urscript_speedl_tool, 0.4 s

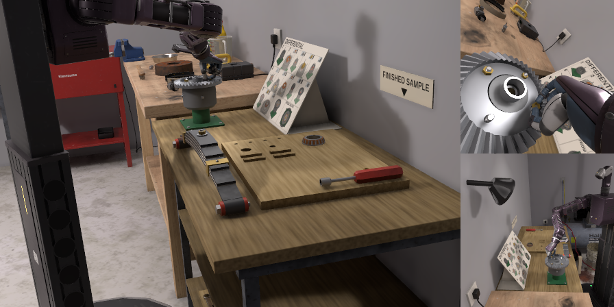R -95 355 1947, 2 100 5, 53 -5 85, 4, tips 14 28 90, 15 50 92, 5 37 52, -9 36 47, -18 35 43. Base. Camera 514, -2 31 95, 100 7 0

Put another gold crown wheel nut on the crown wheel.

speedl(in_tool([0.002, 0.003, 0.001, 0.00, 0.00, 0.00]), a=5)
rq_move(208)
set_thumb([-0.002, -0.015, 0.001])
set_index([-0.003, 0.016, -0.002])
set_middle([0.000, -0.006, 0.016])
set_ring([0.001, -0.001, 0.011])
set_little([-0.001, -0.002, 0.008])
set_base([0.000, 0.000, 0.000])
